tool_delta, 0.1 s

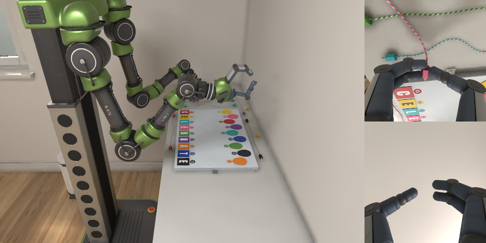R 240 322 865, 90 -43 -2, -43 -90 1, 25, tips 0 -22 130, 12 20 131, -12 20 131. L 70 724 1529, 4 100 -8, 98 -5 -19, 6, tips 0 14 128, 12 -5 130, -12 -12 130. Base. Camera 1629, -1 50 87, 100 3 0

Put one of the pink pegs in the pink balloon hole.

R500500500500500500499t500500500i500500500m500500500 L525493430485498504497t500498499i500502500m500501499 B500500500
